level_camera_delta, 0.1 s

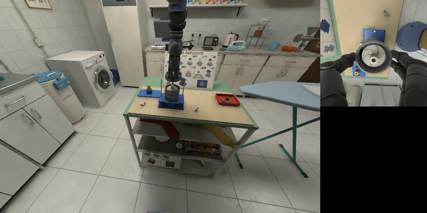R 77 243 596, 1 100 0, -14 0 -99, 88, tips 0 -57 177, 15 53 178, -15 53 178. Base. Camera 465, 0 63 78, 100 0 0

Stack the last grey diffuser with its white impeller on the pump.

R500509501500500500485t500517499i500486499m500486499 B500500500
